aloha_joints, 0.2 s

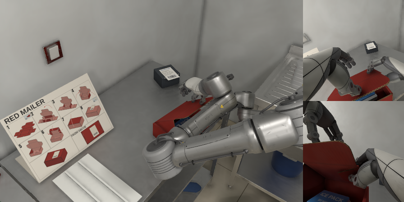R joints -9 16 -30 108 -36 -6 78, 534 -73 145, 55 65 -53, 75 -11 65, 2, tips 18 44 132, 24 61 134, 7 63 134, -11 65 131. L joints 49 38 -73 135 11 -86 95, 507 -7 238, 11 -28 -95, -98 14 -15, 64, tips 12 -11 134, 25 -91 135, 7 -91 135, -12 -91 131. Torso joints 901. Base. Camera 68 854 1001, 48 -60 -64, -78 -62 1
[0.851, 0.664, -1.278, 2.363, 0.189, -1.504, 1.651, 0.62, 0.012, -0.011, 0.134, 0.025, -0.091, 0.135, 0.007, -0.091, 0.135, -0.012, -0.091, 0.131, -0.154, 0.276, -0.532, 1.881, -0.621, -0.096, 1.367, 0.02, 0.018, 0.044, 0.132, 0.024, 0.061, 0.134, 0.007, 0.063, 0.134, -0.011, 0.065, 0.131, 0.901, 0.000, 0.000, 0.000]

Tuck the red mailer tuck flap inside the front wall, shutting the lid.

[0.775, 0.652, -1.349, 2.366, 0.013, -1.496, 1.662, 0.62, 0.012, -0.011, 0.134, 0.025, -0.091, 0.135, 0.007, -0.092, 0.135, -0.012, -0.092, 0.131, -0.151, 0.276, -0.534, 1.875, -0.617, -0.103, 1.370, 0.00, 0.014, 0.076, 0.115, 0.022, 0.043, 0.126, 0.006, 0.051, 0.128, -0.011, 0.060, 0.129, 0.900, 0.000, 0.000, 0.000]
